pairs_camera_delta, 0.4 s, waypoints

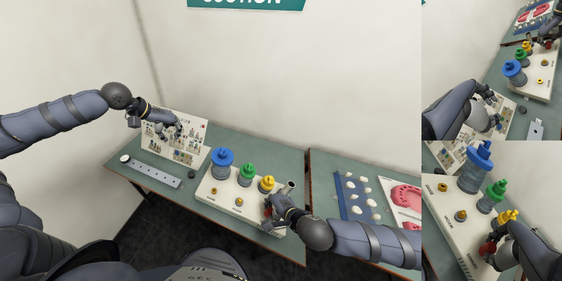R 234 279 555, -1 69 73, 0 -73 69, 19, tips 15 29 124, 25 63 125, 6 64 125, -10 40 60, -21 40 54. L -156 -15 550, 0 68 73, -87 36 -33, 26, tips 15 -26 124, 24 -67 125, 6 -67 126, -10 -40 66, -21 -39 60. Base. Camera 1472, 0 -68 -73

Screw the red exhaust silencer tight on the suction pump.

R: position x=+1 y=+0 z=+1 rotation rx=-0.1 ry=+29.7 rz=+31.1 grip=-14 thumb thumb_x=+2 thumb_y=+18 thumb_z=-6 index index_x=-3 index_y=-12 index_z=-4 middle middle_x=+0 middle_y=-9 middle_z=-3 ring ring_x=+0 ring_y=+1 ring_z=-3 little little_x=+0 little_y=+1 little_z=-2 | L: position x=+0 y=+0 z=+0 rotation rx=+0.0 ry=-0.1 rz=-0.1 grip=+1 thumb thumb_x=+0 thumb_y=+1 thumb_z=+1 index index_x=+0 index_y=+0 index_z=+0 middle middle_x=+0 middle_y=+0 middle_z=+0 ring ring_x=+0 ring_y=+0 ring_z=+0 little little_x=+0 little_y=+0 little_z=-1 | base forward=+0 left=+0 turn_left=+0.0
